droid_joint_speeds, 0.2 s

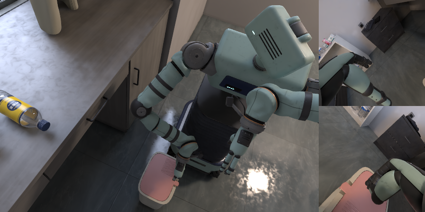R joints 67 41 -95 104 24 -87 136, 453 -99 390, 0 0 -100, 100 0 0, 0, tips 18 37 68, 14 41 105, 5 37 62. L joints 156 46 -99 119 113 -89 132, 504 -17 860, 0 0 -100, -100 0 0, 81, tips 13 10 103, 18 -89 104, 3 -89 105. Torso joints 35. Camera 844 -186 1433, -58 -12 -80, -37 92 13

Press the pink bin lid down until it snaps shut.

[0.01, -0.02, 0.04, 0.04, 0.07, -0.08, -0.01, 1.00, 0.000, 0.000, 0.000, 0.000, 0.000, 0.000, 0.000, 0.000, 0.000, 0.00, 0.00, 0.00, 0.00, 0.00, 0.00, 0.00, 0.00, 0.000, 0.000, 0.000, 0.000, 0.000, 0.000, 0.000, 0.000, 0.000, 0.000]
